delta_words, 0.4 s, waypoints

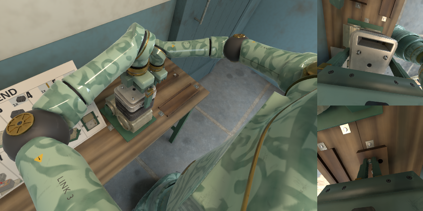R 69 666 561, 0 100 0, -70 0 71, 12. L -8 489 366, 1 100 1, 69 0 -72, 110. Base. Camera 1457, 12 83 55, 99 -15 0

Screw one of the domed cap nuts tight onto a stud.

R up 29 tipaway 0 close 6 L left 7 up 6 near 6 tipnear 1 open 1 B500500500
